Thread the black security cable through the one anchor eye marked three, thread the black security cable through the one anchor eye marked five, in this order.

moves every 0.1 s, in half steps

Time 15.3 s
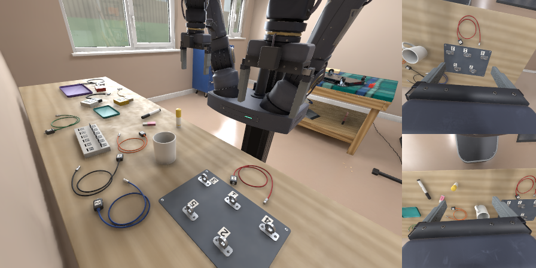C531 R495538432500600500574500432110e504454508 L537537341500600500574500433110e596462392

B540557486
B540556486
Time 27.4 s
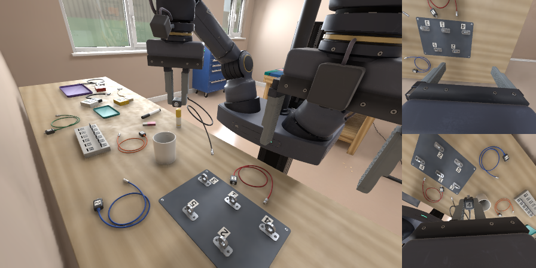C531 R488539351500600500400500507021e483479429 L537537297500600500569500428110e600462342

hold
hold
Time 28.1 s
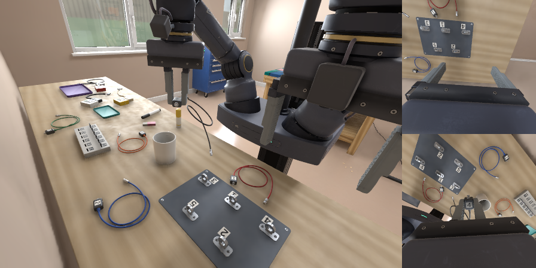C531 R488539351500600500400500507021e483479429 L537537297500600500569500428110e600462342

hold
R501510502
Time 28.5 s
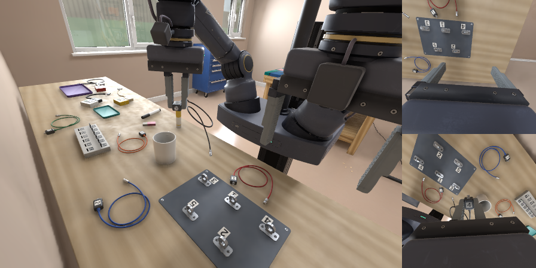C531 R487543351500600500400500507021e483480429 L537537297500600500569500428110e600462342

R499544498
R499558498500498500500
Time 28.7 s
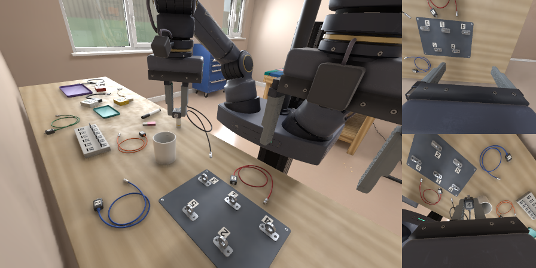C531 R487548350500600500400500507021e482481428 L537537297500600500569500428110e600462342

R499570498
R497574503500500500500
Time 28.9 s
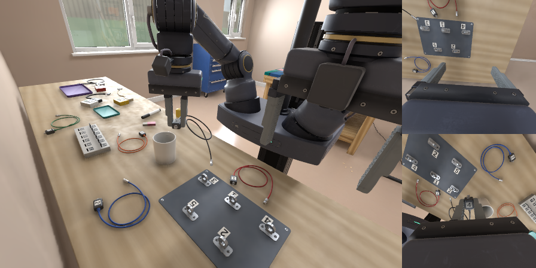C531 R487556350500600500400500506021e480484427 L537537297500600500569500428110e600462342

R494574505500502500500
R492572512500504500500
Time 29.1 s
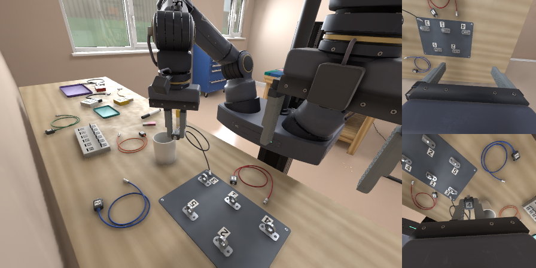C531 R486564350500600500400500507021e479486426 L537537297500600500569500428110e600462342

R490572516500506500500
R487570519500506500500
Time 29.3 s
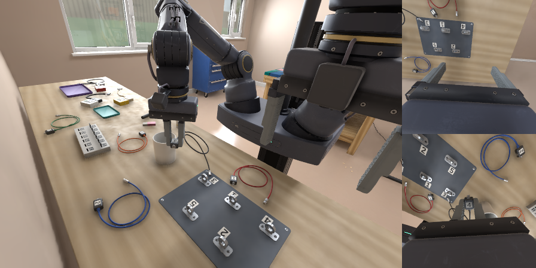C531 R485571352500600501400500509021e477489426 L537537297500600500569500428110e600462342

R487570519500506500500
R488570520500506500500e479532503
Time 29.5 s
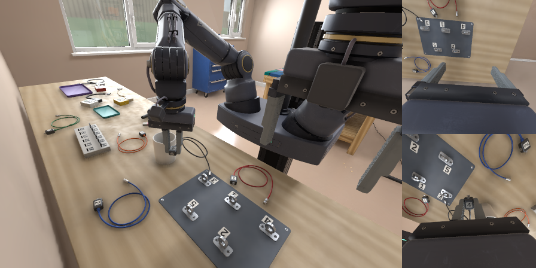C531 R483579354500600501401500511021e475491426 L537537297500600500569500428110e600462342

R488572520498506501500
R488570520498508501500
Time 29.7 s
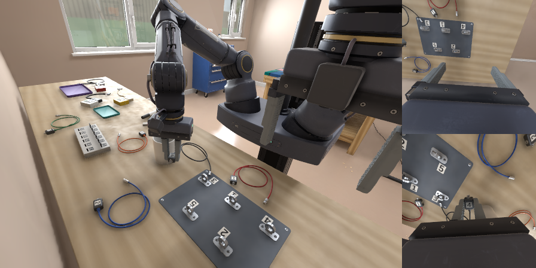C531 R482587356500600500401500514021e473495426 L537537297500600500569500428110e600462342

R487568519500508500500
R486566512499510498500
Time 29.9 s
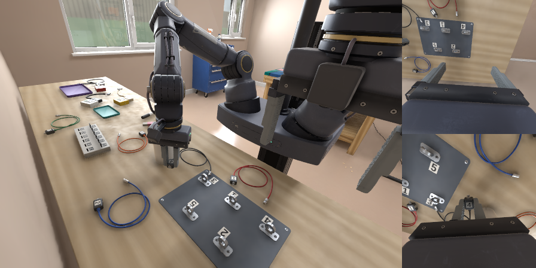C531 R481594358500600501401500517021e471497426 L537537297500600500569500428110e600462342

R483560502500516500500
R479544479500534500500
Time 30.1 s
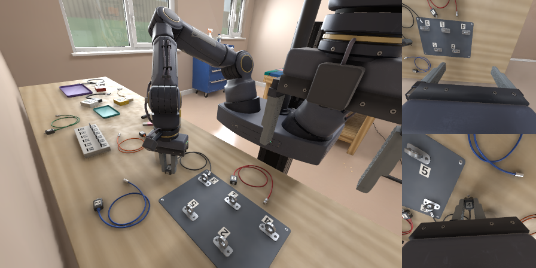C531 R479600357500600501403500524021e470501425 L537537297500600500569500428110e600462342

R473532460500550500500
R476524457498550501500
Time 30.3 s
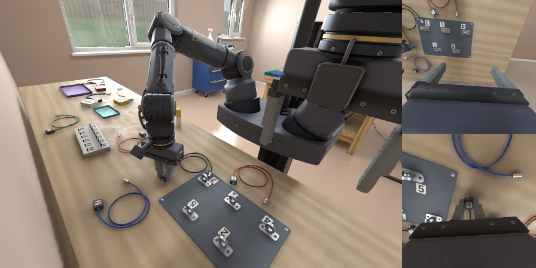C531 R476603352501600501409500542021e471504421 L537537297500600500569500428110e600462342

R481522466498538501500
R489514481498522501500
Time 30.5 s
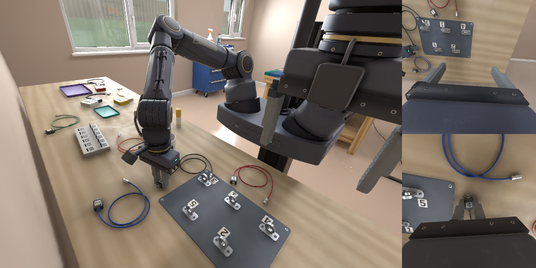C531 R474605349500600500415500553021e472507417 L537537297500600500569500428110e600462342

hold
hold
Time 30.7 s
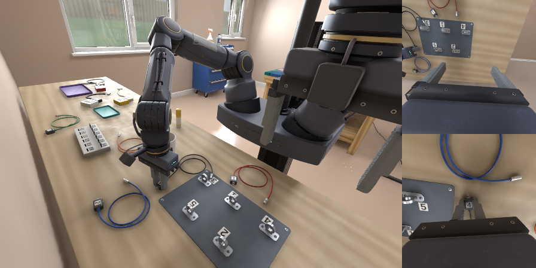C531 R474606348500600500416500554021e472508416 L537537297500600500569500428110e600462342

hold
R501498502500500500517
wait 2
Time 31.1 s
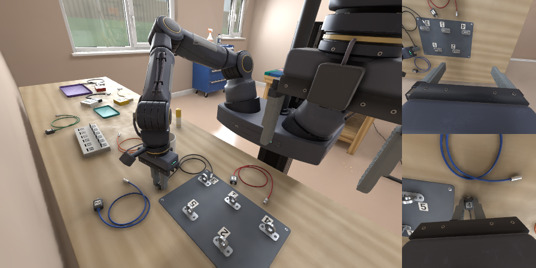C531 R474606348500600500416500554021e472508416 L537537297500600500569500428110e600462342

hold
hold
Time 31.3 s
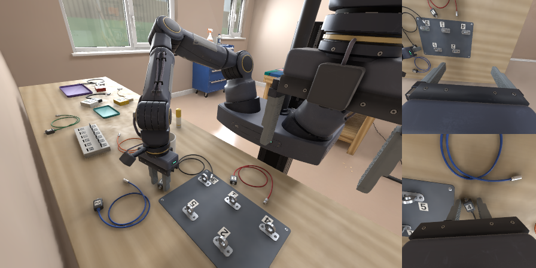C531 R474606348500600500416500554038e472508416 L537537297500600500569500428110e600462342

hold
R501492502
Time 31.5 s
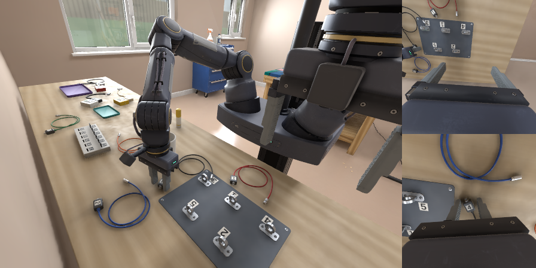C531 R474606348500600500416500554038e472508416 L537537297500600500569500428110e600462342

R501480502
R503466503
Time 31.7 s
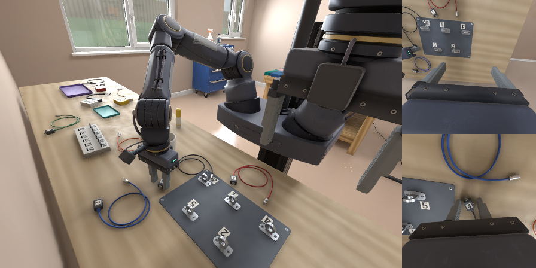C531 R474603348500600500416500554038e472507417 L537537297500600500569500428110e600462342

R505454503
R522452513500492500493
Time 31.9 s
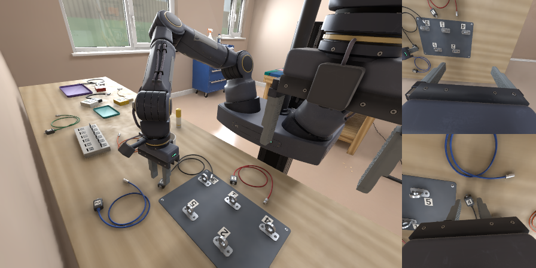C531 R474598349500600500416500554038e472504418 L537537297500600500569500428110e600462342

R550454528500476500500e502466524
R575462541500464500485
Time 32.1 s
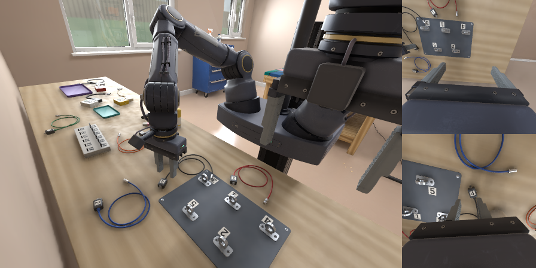C531 R481594352500600500410500544035e473500421 L537537297500600500569500428110e600462342

R591470551500458500500
R598482556500456500491
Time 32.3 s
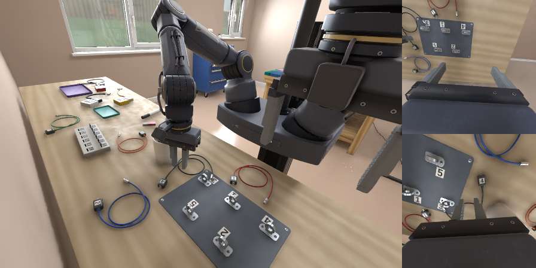C531 R490591357500600500405500531019e474495424 L537537297500600500569500428110e600462342

R603490559500452500500
R599496555502454499500
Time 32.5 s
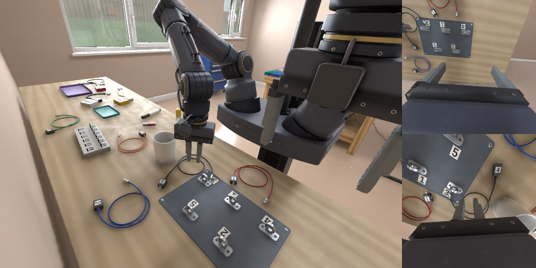C531 R501591363499600500401499514019e475491425 L537537297500600500569500428110e600462342

R586500548502460499500
R569504538502470499497
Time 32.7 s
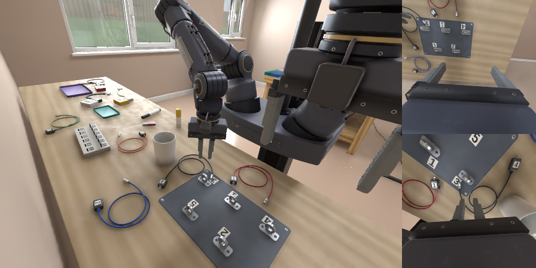C531 R509591368500600500400500500016e477489425 L537537297500600500569500428110e600462342

R547502528500480500500
R530500517500486500500
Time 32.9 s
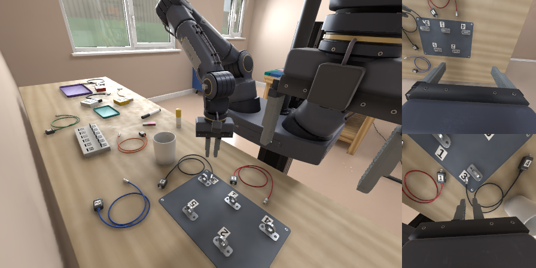C531 R513591370499600500400499494016e478489424 L537537297500600500569500428110e600462342

hold
hold
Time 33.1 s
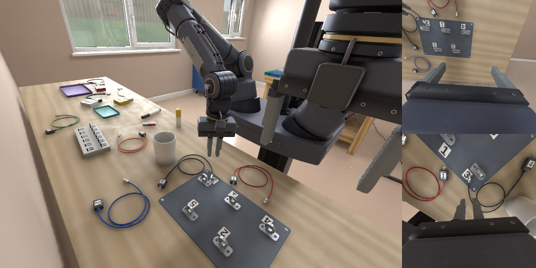C531 R514591371499600500400499492016e478488424 L537537297500600500569500428110e600462342

hold
hold
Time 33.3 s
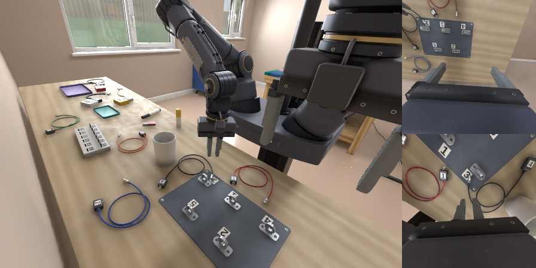C531 R514591371500600500400500492016e478488424 L537537297500600500569500428110e600462342

R501532510499484498500e485526495
R500562518499468498500e477546485
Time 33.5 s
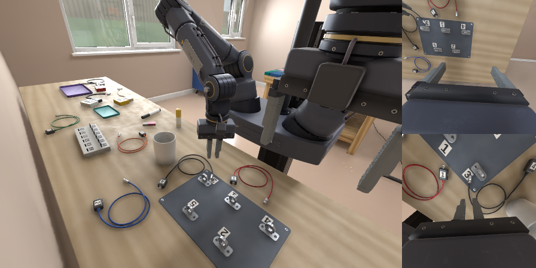C531 R514596372500600500401500485016e477490424 L537537297500600500569500428110e600462342

R498568520500468500500
R499548511500478500500
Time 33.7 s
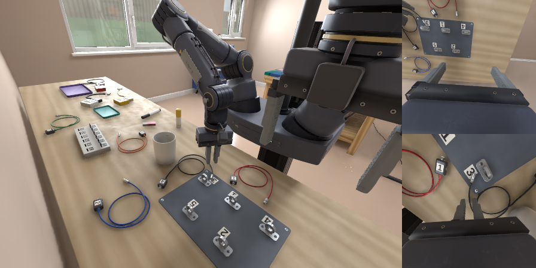C531 R514602373500600500403500474016e475495422 L537537297500600500569500428110e600462342

R498536507500488500500
R495528504500492500484
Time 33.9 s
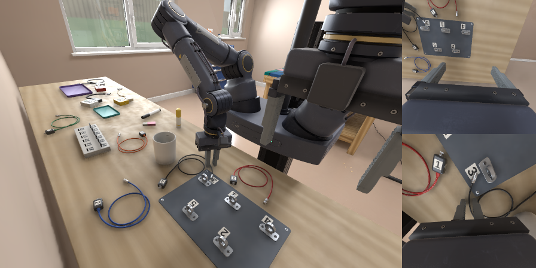C531 R513606374500600500404500471016e474497420 L537537297500600500569500428110e600462342

R498516501
hold
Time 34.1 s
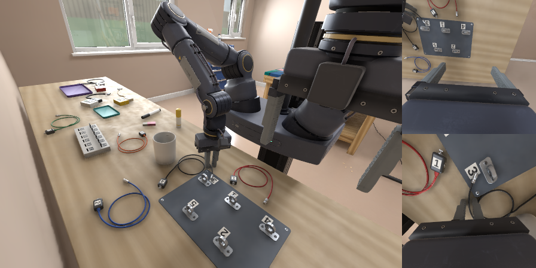C531 R513606374500600500405500469016e474498420 L537537297500600500569500428110e600462342

R501506502
hold
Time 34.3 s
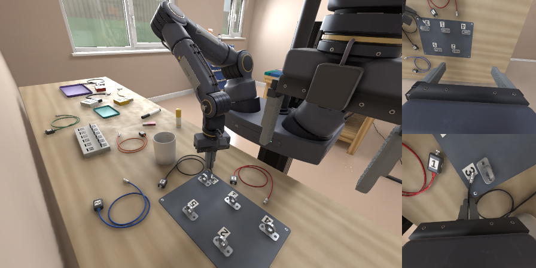C531 R512606373499600500405499470002e474498420 L537537297500600500569500428110e600462341

hold
R505500503
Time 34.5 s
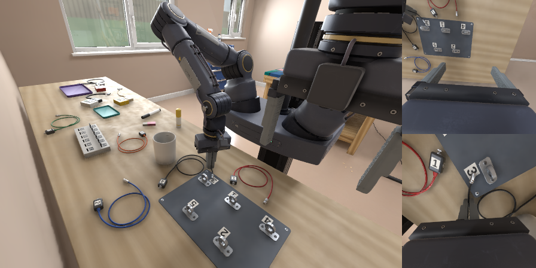C531 R513607374500600500405500469002e474498420 L537537297500600500569500428110e600462341

R504482502
R506466500500506500500
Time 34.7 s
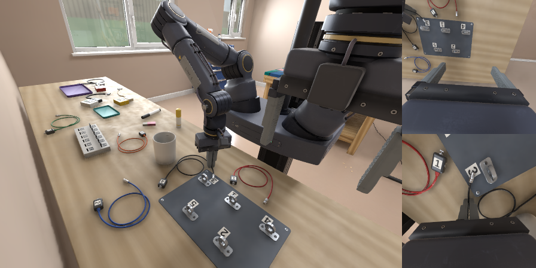C531 R513605374500600500405500470002e474498420 L537537297500600500569500428110e600462342

R513466500500528500500
R524476498500554500500
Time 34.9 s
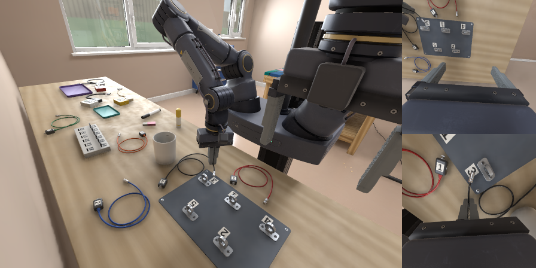C531 R515602373500600500402500482002e475495421 L537537297500600500569500428110e600462342

R530488498500572500500
R530494498500574500500
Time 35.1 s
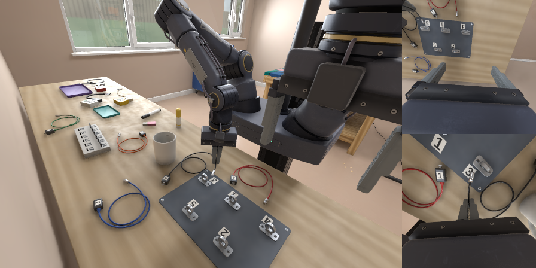C531 R518601373500600500400500509002e478493419 L537537297500600500569500428110e600462342

R522502495500556500500
R506508492500532500500
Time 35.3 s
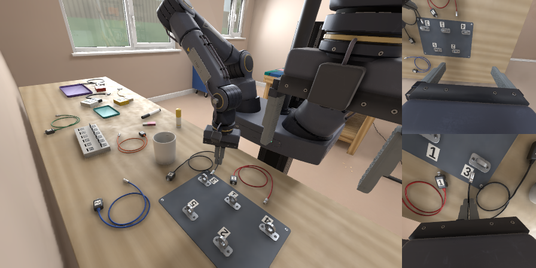C531 R520601372500600500403500526002e480491417 L537537297500600500569500428110e600462341

R502506493500514500500
R500502497
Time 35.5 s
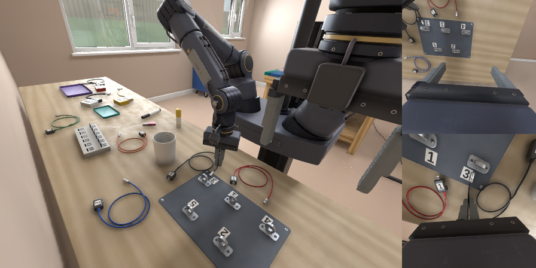C531 R520602371500600500404500529002e480492416 L537537297500600500569500428110e600462341

hold
hold
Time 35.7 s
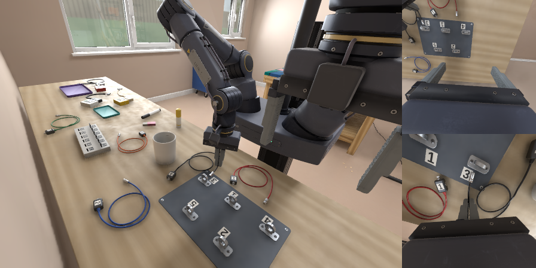C531 R520602371500600500404500529002e481492415 L537537297500600500569500428110e600462342

R495500494500516500500e496506501
R487500485498530501500e496510498
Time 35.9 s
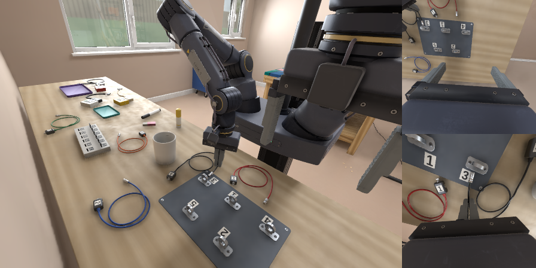C531 R519602370500600500407500536002e480492415 L537537297500600500569500428110e600462341

R486500483498526501500e496506498
R485500486e497504500
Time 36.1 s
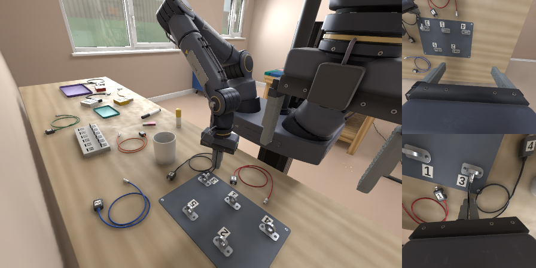C531 R517602368500600500410500543002e480493415 L537537297500600500569500428110e600462342

R485502486e496508498
R484502485500500500500e494510500
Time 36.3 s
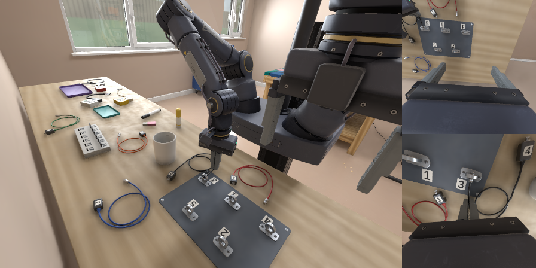C531 R516602367500600500410500543002e480494415 L537537297500600500569500428110e600462342

R483502480500510500500e496510495
R485502479500520500500e499508493
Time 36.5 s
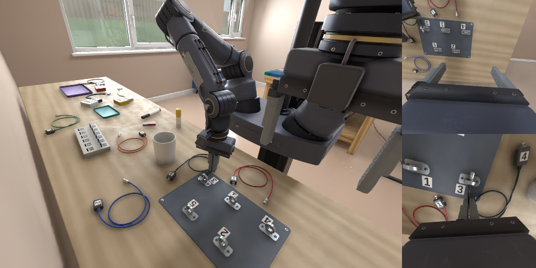C531 R514603365500600500412500548002e479495415 L537537297500600500569500428110e600462342

R485502476500530500500
R484500475500534500500
